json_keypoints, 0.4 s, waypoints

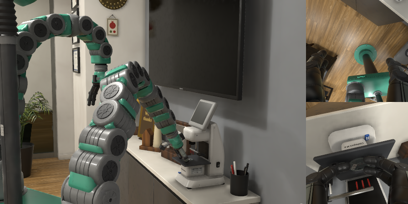R 783 -164 124, 45 -22 -87, 67 72 16, 24, tips 0 -21 129, 12 20 130, -12 20 130. L 517 131 401, 0 0 -100, -19 -98 0, 126, tips 0 75 145, 12 -74 147, -12 -74 147. Camera -661 -851 595, 85 51 -12, 52 -86 1
{"right": {"points": [728.8, -136.9, 227.6, 767.7, -179.6, 120.1, 797.4, -148.0, 127.3], "thumb": [0.0, -21.3, 129.3], "index": [11.5, 19.7, 130.3], "middle": [-11.5, 19.9, 130.2]}, "left": {"points": [517.0, 130.8, 521.4, 502.9, 59.2, 401.4, 531.0, 202.5, 401.4], "thumb": [0.0, 75.2, 145.4], "index": [11.5, -74.1, 146.5], "middle": [-11.5, -74.1, 146.5]}}

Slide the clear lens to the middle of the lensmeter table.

{"right": {"points": [733.8, -140.1, 221.0, 780.8, -188.3, 119.3, 810.2, -156.1, 127.2], "thumb": [0.0, -20.7, 128.9], "index": [11.5, 20.6, 131.2], "middle": [-11.5, 20.7, 130.4]}, "left": {"points": [516.9, 131.0, 521.4, 502.8, 59.3, 401.4, 530.9, 202.7, 401.4]}}
